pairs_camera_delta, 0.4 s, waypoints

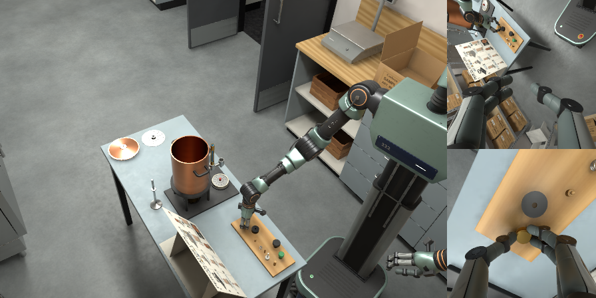R 108 346 1811, -3 68 73, -29 69 -66, 17, tips 0 -15 144, 12 17 147, -12 21 146. L 559 388 1247, -55 37 75, 77 57 28, 28, tips 0 23 145, 12 -22 147, -12 -22 146. Base. Camera 2363, 3 -69 -73

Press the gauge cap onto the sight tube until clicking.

R: position x=-4 y=-26 z=-18 rotation rx=-0.4 ry=-0.1 rz=+0.0 grip=-17 thumb thumb_x=+0 thumb_y=+13 thumb_z=-5 index index_x=+0 index_y=-15 index_z=-6 middle middle_x=+0 middle_y=-10 middle_z=-3 | L: position x=+0 y=+1 z=+0 grip=+1 thumb thumb_x=+0 thumb_y=+1 thumb_z=+0 index index_x=+0 index_y=+0 index_z=+0 middle middle_x=+0 middle_y=+0 middle_z=+0 | base forward=+0 left=+0 turn_left=+0.0
